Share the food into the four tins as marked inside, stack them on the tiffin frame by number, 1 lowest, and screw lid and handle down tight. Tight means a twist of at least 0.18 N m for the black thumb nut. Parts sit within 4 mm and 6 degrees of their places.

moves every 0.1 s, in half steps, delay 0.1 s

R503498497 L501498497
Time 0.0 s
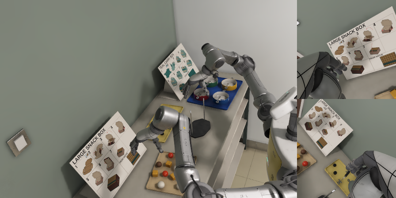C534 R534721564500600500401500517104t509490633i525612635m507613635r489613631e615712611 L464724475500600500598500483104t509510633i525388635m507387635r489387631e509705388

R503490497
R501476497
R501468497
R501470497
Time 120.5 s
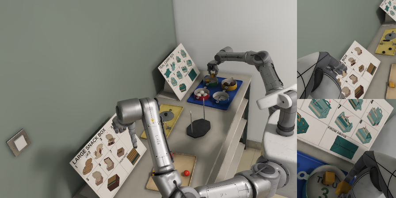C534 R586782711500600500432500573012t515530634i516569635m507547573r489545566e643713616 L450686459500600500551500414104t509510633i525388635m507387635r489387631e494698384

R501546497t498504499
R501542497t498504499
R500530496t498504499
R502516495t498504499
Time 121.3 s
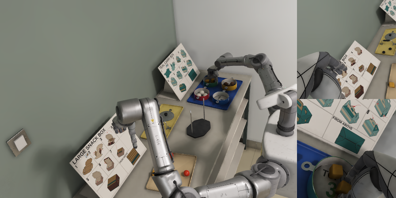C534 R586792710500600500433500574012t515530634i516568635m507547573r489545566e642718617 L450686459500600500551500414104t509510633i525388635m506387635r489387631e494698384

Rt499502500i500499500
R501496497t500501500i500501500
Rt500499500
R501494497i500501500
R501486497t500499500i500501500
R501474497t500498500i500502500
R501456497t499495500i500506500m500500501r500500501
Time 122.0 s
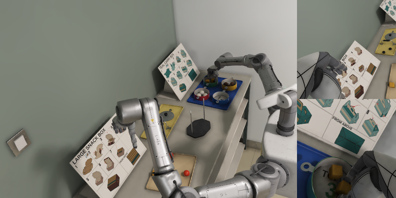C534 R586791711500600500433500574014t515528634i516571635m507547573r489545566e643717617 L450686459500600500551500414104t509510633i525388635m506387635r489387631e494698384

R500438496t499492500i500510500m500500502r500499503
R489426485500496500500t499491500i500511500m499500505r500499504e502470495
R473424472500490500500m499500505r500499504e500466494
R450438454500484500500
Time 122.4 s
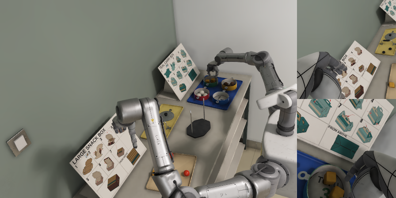C534 R584778709500600500431500573028t514520634i516582635m507547577r489544569e645710615 L450686459500600500551500414104t509510633i525388635m507387635r489387631e494698384

R429458434500478500500m500500502
R418476424500476500500r500500501
R417486420500474500500
R416494418498474501500
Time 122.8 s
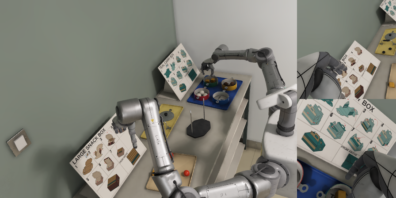C534 R570771696500600501421500561031t513518634i516584635m507547580r489543571e646707614 L450686459500600500551500414104t509510633i525388635m506387635r489387631e494698384

R415498416498472501500e477492501
R419500417498472501500e472490501
R421500414498472501500e470492502
R422500413500470500500e468498502
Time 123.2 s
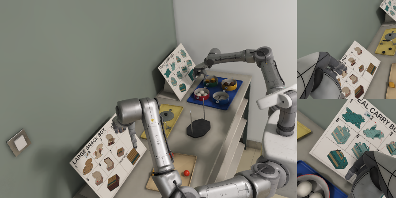C534 R552771679500600500410500544031t513518634i516584635m507547580r489543571e642705614 L450686459500600500551500414104t509510633i525388635m506387635r489387631e494698384

R424502413500470500500e466498501
R426500412498470501500e462500503
R427500409498468501500e460500502
R431502408498468501500e457500501
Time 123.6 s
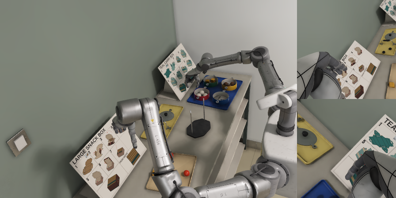C534 R538771663500600500404500527031t513518634i516584635m507547580r489543571e638704614 L450686459500600500551500414104t509510633i525388635m507387635r489387631e494698384

R430500406500468500500
R432500405500468500500
R434500406498468501500
R436500405498468501500e445504497
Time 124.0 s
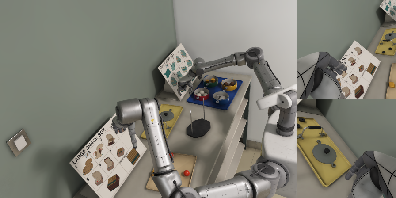C534 R522772641501600500400501500031t513518634i516584635m507547580r489543571e627705614 L450686459500600500551500414104t509510633i525388635m507387635r489387631e494698384

R437500403498468501500e441502494
R439500402501468502500e439502493
R440502399501466502500e436508492
R443500400498466501500e433512491
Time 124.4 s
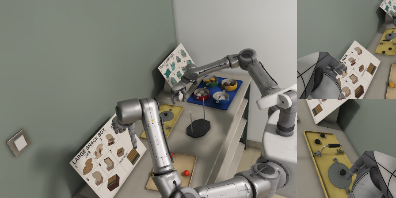C534 R508773621500600501403500477031t513518634i516584635m507547580r489543571e616704613 L450686459500600500551500414104t509510633i525388635m506387635r489387631e494698384

R445502400498468501500e430512488
R447502399500468500500e428512485
R448500396500466500500e431514481
R451500395498468501500e428514478
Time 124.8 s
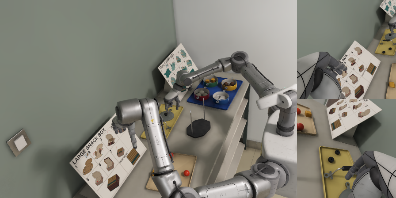C534 R497773600500600501411501454031t513518634i516584635m507547580r489543571e602706610 L450687459500600500551500414104t509510633i525388635m507387635r489387631e494698384

R453502394498468501500e426514475
R454500396500468500500e425516471
R456500395500468500500e425518466
R460502393498468501500e426520464
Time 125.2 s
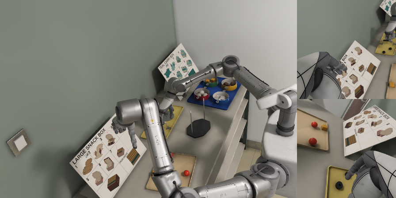C534 R487774581501600500422501437031t513518634i516584635m507547580r489543571e591708606 L450686458500600500551500414104t509510633i525388635m506387635r489387631e494698383

R460502393498470501500e426520459
R463502392498470501500e427520455
R465502391501470502500e424522449
R465502391501470502500e426518442
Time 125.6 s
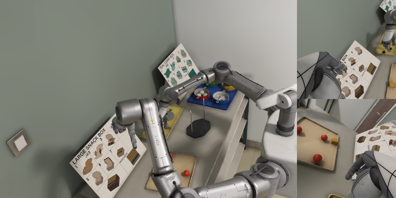C534 R479774558501600500439500421031t513518634i516584635m507547580r489543571e577711597 L450687458500600500551500414104t509510633i525388635m506387635r489387631e494698383

R467500390498472501500e429520439
R471502391498472501500e429522434
R473502390500474500500e433520428
R475502389501474502500e435518423
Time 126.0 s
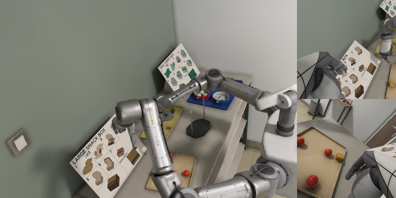C534 R471775535501600500457500410031t513518634i516584635m507547580r489543571e562714585 L450687458500600501551500414104t509510633i525388635m506387635r489387631e494698383

R477504388501474502500e440522419
R480510391498476501500e443524416
R480516396498478501500
R485520417499482503500
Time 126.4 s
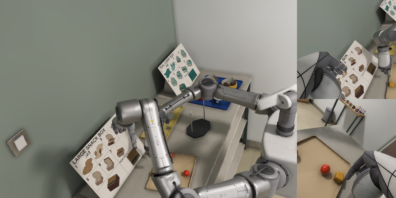C534 R465777509501600500476500403031t513518634i516584635m507547580r489543571e547718564 L450687458500600501551500414104t509510633i525388635m507387635r489387631e494698384

R492526445501490502500
R498520475500496500500
R501508493
hold
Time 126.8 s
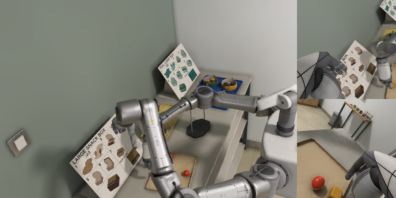C534 R463782499501600500483500401031t513518634i516584635m507547580r489543571e544722557 L450687458500600501551500414104t509510633i525388635m507387635r489387631e494698384

hold
hold
hold
hold
R506498504
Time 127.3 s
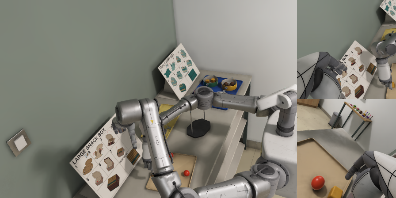C534 R463782499501600500483500401031t513518634i516584635m507547580r489543571e544722558 L450687458500600501551500414104t509510633i525388635m506387635r489387631e494698384

hold
hold
hold
R503500501
R503510501t501504500i500497500
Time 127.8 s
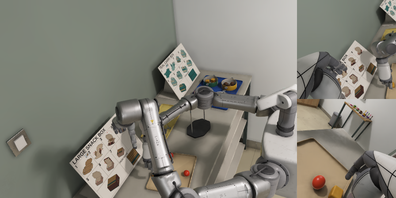C534 R464782499501600500483500401031t513518634i516584635m507547580r489543571e544722558 L450687458500600501551500414104t509510633i525388635m506387635r489387631e494698384

R503524501t501507500i500493500
R504536498t502510500i500490500
R504542498t502510500i500489500e497528493
R503536501t502509500i500489500e496522491
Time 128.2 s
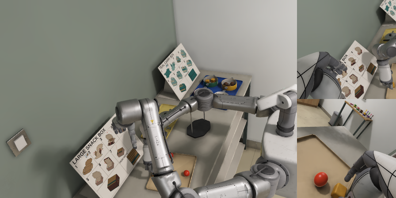C534 R464788499501600500483500401019t515526634i517576635m507547580r489543571e544725558 L450687458500600501551500414104t509510633i525388635m507387635r489387631e494698384

R503526501501500502500t499500500i500499500e500516494
R504514500t499501499i500497499m500500498r500500498e498512494
Rt500502499m500500497r500500497
R503500501t500505499i500495499m500500496r500500497
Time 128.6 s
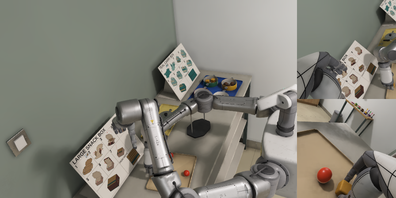C534 R463793499500600500483500401014t515529634i517571635m507547578r489543570e544728558 L450687458500600501551500414104t509510633i525388635m506387635r489387631e494698384

Rm500500497r500500497
R503494501m500500497r500501497
R503474503
R505452507
R510432528500506500500
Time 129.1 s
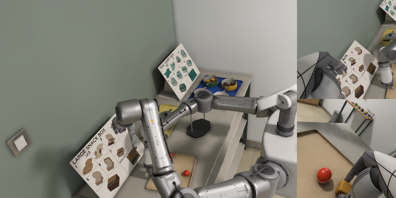C534 R463791499500600500483500401013t515530634i516570635m507547574r489544566e544727558 L450687458500600501551500414104t509510633i525388635m506387635r489387631e494698384

R514424555500510500500e523454538
R520436583498514501500e536458559
R525458600498518501500e543474571
R527476610499520498500e545488570
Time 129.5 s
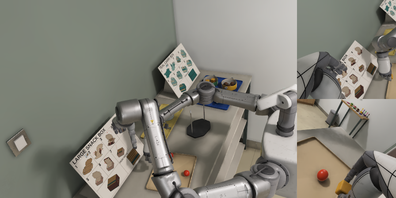C534 R466777512499600500475500403012t515530634i516570635m507547574r489544566e552717571 L450686458500600501551501414104t509510633i525388635m507387635r489387631e494698384

R528486612499518498500e547492565
R529490611500518500500e550494563
R533490610500520500500e552494561
R535490609502522499500e554492556
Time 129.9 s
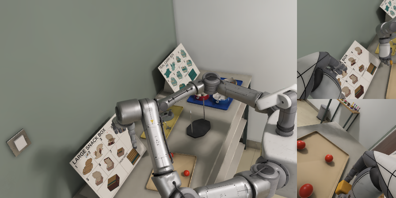C534 R471774535499600500462499408012t515530634i516570635m507547574r489544566e563714586 L450687458500600501551500414104t509510633i525388635m506387635r489387631e494698384

R538492610502522499500e555494553
R539492609500522500500e556496550
R541490608500522500500e559498547
R543490608500522500500e556496541
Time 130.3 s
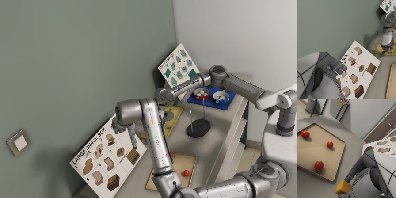C534 R478773558499600500447499415012t515530634i516570635m507547574r489544566e577712598 L450687458500600501551500414104t509510633i525388635m507387635r489387631e494698383

R545492607499522498500t499503500e557498537
R546494604499524498500t499503500e558498534
R548496604502524499500t499503499e557502532
R550498603502524499500t499504499e557500528
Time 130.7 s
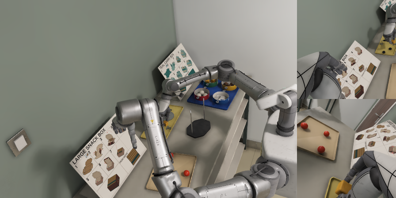C534 R486772578500600499436499424012t515530634i516570635m507547574r489544566e587711604 L450687458500600501551500414104t509510633i525388635m506387635r489387631e494698383

R552498604500524500500t499504499i500496499e558500525
R555498600500524500500t499504499e558500524
R557500600502524499500t499504499e556500520
R559500599502524499500t499504499e553500517
